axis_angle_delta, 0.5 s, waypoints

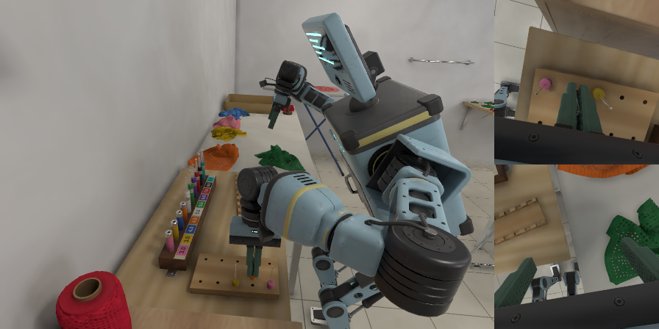R 396 -249 227, 26 0 -97, 0 -100 0, 110. L 428 403 75, -1 27 -96, 100 1 0, 3. Base. Camera 429 841 567, 5 -89 -45, -100 -8 4

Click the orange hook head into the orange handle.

right position: 0.0 0.0 0.0; rotation: 0.59 0.77 -0.23 0.4
left position: 6.4 -5.7 8.1; rotation: 0.00 0.02 -1.00 33.6; gripper: 0.0
base: 0.0 0.0 0.0
